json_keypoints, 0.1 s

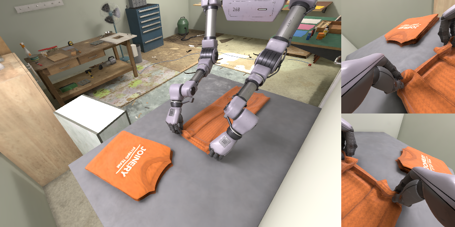R 562 -141 27, -4 25 -97, 100 1 -4, 1, tips 15 37 126, 21 53 126, 5 53 127, -11 48 122, -28 48 109. L 604 69 31, -13 -21 -97, -92 40 4, 1, tips 15 -38 125, 21 -54 126, 5 -54 127, -11 -48 122, -28 -48 110. Base. Camera 1092 229 696, -60 -48 -64, -56 83 -10
{"right": {"points": [567.1, -171.3, 143.3, 551.9, -140.7, 27.8, 572.7, -140.6, 27.0], "thumb": [15.0, 37.1, 125.6], "index": [20.9, 52.9, 126.4], "middle": [5.0, 53.0, 126.6], "ring": [-10.9, 48.4, 121.9], "little": [-28.3, 48.2, 109.5]}, "left": {"points": [618.7, 94.3, 147.0, 593.8, 73.6, 31.0, 613.2, 65.3, 30.2], "thumb": [14.6, -37.6, 125.1], "index": [21.0, -53.6, 126.5], "middle": [5.0, -53.8, 127.0], "ring": [-10.8, -48.1, 121.6], "little": [-28.3, -48.4, 109.5]}, "base": [0.0, 0.0, 0.000]}

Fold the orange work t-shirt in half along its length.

{"right": {"points": [560.0, -174.7, 157.0, 545.8, -138.8, 43.0, 565.8, -138.6, 42.3], "thumb": [23.1, 86.9, 95.0], "index": [18.7, 22.9, 110.7], "middle": [5.0, 37.1, 117.6], "ring": [-10.3, 47.7, 121.6], "little": [-28.3, 48.4, 109.4]}, "left": {"points": [612.3, 98.1, 161.2, 586.6, 74.0, 46.1, 604.9, 65.9, 45.4], "thumb": [22.1, -85.7, 94.8], "index": [18.8, -25.3, 111.2], "middle": [5.0, -35.7, 117.8], "ring": [-10.8, -47.5, 121.2], "little": [-28.3, -48.6, 109.5]}, "base": [0.1, -0.2, 0.000]}
